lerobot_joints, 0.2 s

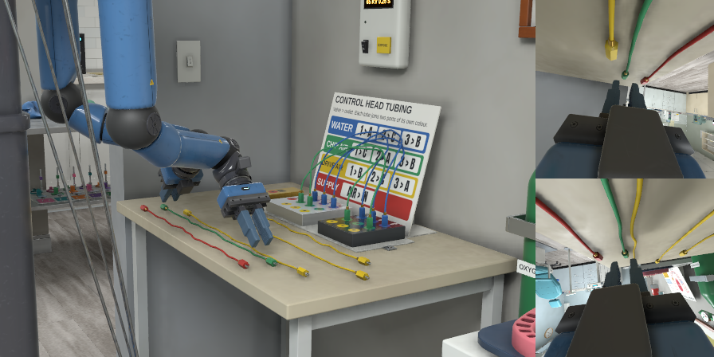R joints -32 -5 83 -41 -104 -60, 347 -217 47, 1 -74 -67, 100 2 0, 20. L joints -28 -7 86 -42 -102 -61, 340 244 47, -1 74 -67, -100 -2 0, 20. Torso joints 777. Base. Camera -380 -1514 466, 49 85 -20, 87 -50 1
{"right_j1.pos": -31.9, "right_j2.pos": -4.7, "right_j3.pos": 83.1, "right_j4.pos": -41.0, "right_j5.pos": -103.9, "right_j6.pos": -60.1, "right_grip.pos": 22, "left_j1.pos": -27.7, "left_j2.pos": -7.0, "left_j3.pos": 85.5, "left_j4.pos": -41.9, "left_j5.pos": -102.5, "left_j6.pos": -61.4, "left_grip.pos": 21, "t1.pos": 776.7, "forward.pos": 0.0, "left.pos": 0.0, "turn_left.pos": 0.0}

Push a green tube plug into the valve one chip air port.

{"right_j1.pos": -28.9, "right_j2.pos": -5.3, "right_j3.pos": 80.9, "right_j4.pos": -41.7, "right_j5.pos": -99.8, "right_j6.pos": -60.4, "right_grip.pos": 22, "left_j1.pos": -24.7, "left_j2.pos": -7.6, "left_j3.pos": 83.0, "left_j4.pos": -42.7, "left_j5.pos": -98.0, "left_j6.pos": -61.8, "left_grip.pos": 21, "t1.pos": 776.7, "forward.pos": 0.1, "left.pos": 0.1, "turn_left.pos": 0.0}
